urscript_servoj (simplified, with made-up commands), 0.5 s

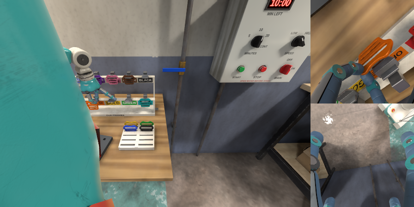R joints 86 42 -48 71 85 -115 -44, 537 -218 520, 0 0 -100, 0 100 0, 126, tips 0 -73 123, 72 0 123, 0 72 123, -72 0 123. L joints -36 58 16 98 60 -72 -46, 161 644 129, 2 6 -100, -82 57 2, 126, tips 0 101 103, 6 0 122, 0 -98 106, -6 0 122. Torso joints 663. Base. Head 55 35. Camera 126 72 455, 47 67 -57, 82 -57 0
right: servoj([1.5089, 0.7392, -0.8360, 1.2342, 1.4912, -2.0082, -0.7762])
right: rq_move(0)
right: set_thumb([0.000, -0.073, 0.123])
right: set_index([0.072, 0.000, 0.123])
right: set_middle([0.000, 0.072, 0.123])
right: set_ring([-0.072, 0.000, 0.123])
left: servoj([-0.6290, 1.0194, 0.2867, 1.7027, 1.0488, -1.2537, -0.8107])
left: rq_move(0)
left: set_thumb([0.000, 0.101, 0.103])
left: set_index([0.006, 0.000, 0.122])
left: set_middle([0.000, -0.098, 0.106])
left: set_ring([-0.006, 0.000, 0.122])
set_torso([0.663])
set_base([0.000, 0.000, 0.0000])
set_head([0.9584, 0.6094])

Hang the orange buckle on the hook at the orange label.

left: servoj([-0.5683, 1.0327, 0.2617, 1.6194, 1.0356, -1.2302, -0.8487])
left: set_index([-0.012, 0.000, 0.109])
left: set_middle([0.000, -0.100, 0.105])
left: set_ring([0.010, 0.000, 0.112])
set_base([0.000, 0.000, 0.0001])
